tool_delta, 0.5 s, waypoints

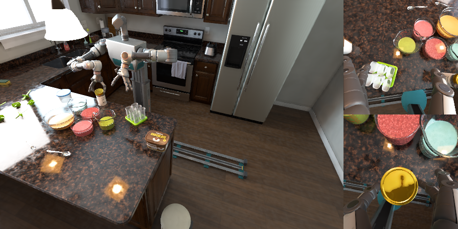R -647 856 1374, -3 94 -33, -100 0 8, 78, tips 0 -52 145, 23 78 145, 0 43 147, -23 77 145. L -383 693 1182, -26 85 -46, -87 0 49, 126, tips 0 76 145, 23 -101 130, 0 -74 147, -23 -101 130. Base. Camera 1005, 2 63 78, 100 -4 0

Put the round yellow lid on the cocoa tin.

R495500502500501500485t500520499i500501499m500470494r500501500 Lt500500500i500498498m500500500r500498498 B500500500
